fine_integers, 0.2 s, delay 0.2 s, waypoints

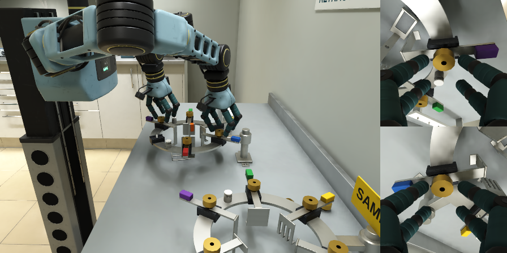R 484 -112 134, 14 19 -97, -78 63 0, 34, tips 19 -25 131, 19 25 131, -19 25 131, -19 -25 131. L 295 -1 134, 14 19 -97, -79 61 0, 34, tips 19 25 131, 19 -25 131, -19 -25 131, -19 25 131. Base. Camera 408 -861 452, -3 92 -39, 100 3 0
48428,-11186,13443,-12620,26387,1556,3377,1893,-2522,13137,1857,2475,13069,-1857,2450,13113,-1857,-2466,13095,29544,-135,13356,-12926,26215,1616,3384,1879,2481,13132,1857,-2523,13068,-1857,-2483,13087,-1857,2466,13097,0,0,0

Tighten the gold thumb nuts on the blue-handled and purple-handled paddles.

46989,-10854,13494,-23489,18338,2859,3384,1889,-2516,13140,1857,2566,13066,-1857,2481,13120,-1857,-2451,13105,27795,104,13408,-25236,16109,3116,3345,1878,2474,13136,1857,-2489,13061,-1857,-2434,13132,-1857,2495,13104,30,-47,-1
